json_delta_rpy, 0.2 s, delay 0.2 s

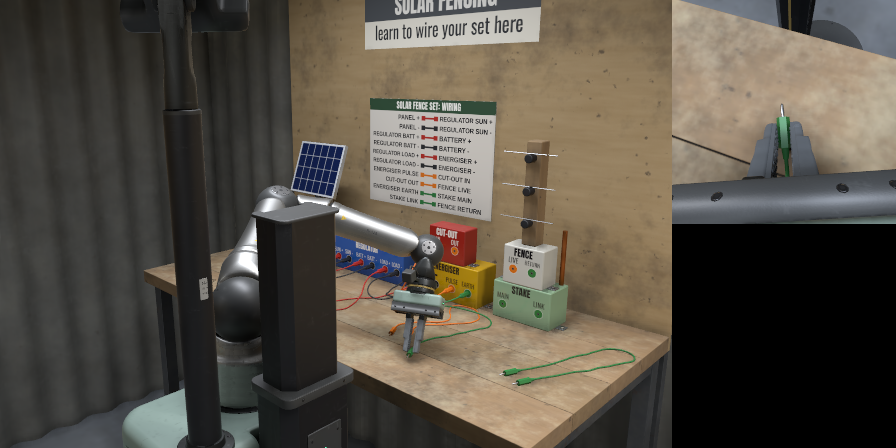R -22 -404 29, -20 46 -86, 92 39 0, 12. Base. Camera -844 588 630, 71 -66 -24, -68 -73 -1

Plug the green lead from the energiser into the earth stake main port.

{"arm": {"position": {"x": -0.7, "y": -31.4, "z": 15.9}, "rotation": {"roll": 0.0, "pitch": -0.2, "yaw": 19.8}, "grip": 0.00}}
